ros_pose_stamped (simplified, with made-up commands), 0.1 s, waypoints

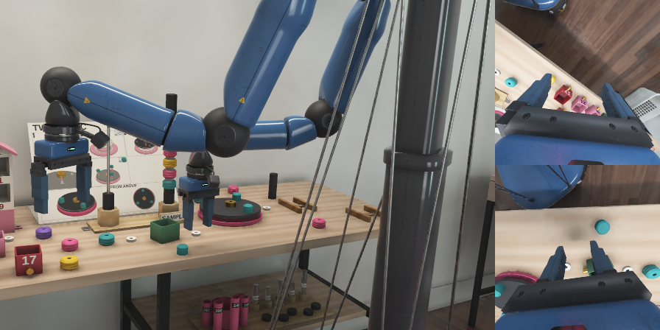R 396 66 825, 0 0 -100, 36 93 0, 48. L 449 454 959, 0 0 -100, 0 100 0, 94. Base. Camera -376 1167 1273, 49 -85 -21, -86 -51 6
right_pose: {position: {x: 0.3963, y: 0.0658, z: 0.8255}, orientation: {x: 0.182, y: 0.983, z: -0.002, w: 0.000}}
right_gripper: {position: 0.0476}
left_pose: {position: {x: 0.4488, y: 0.4537, z: 0.9587}, orientation: {x: 0.000, y: -1.000, z: 0.000, w: 0.000}}
left_gripper: {position: 0.0940}
base: {forward: 0.0000, left: 0.0000, turn_left: 0.000}

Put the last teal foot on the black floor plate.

right_pose: {position: {x: 0.3972, y: 0.1199, z: 0.8221}, orientation: {x: 0.138, y: 0.990, z: 0.001, w: -0.003}}
left_pose: {position: {x: 0.4488, y: 0.4536, z: 0.9587}, orientation: {x: 0.000, y: -1.000, z: 0.000, w: 0.000}}
base: {forward: -0.0001, left: 0.0002, turn_left: 0.001}
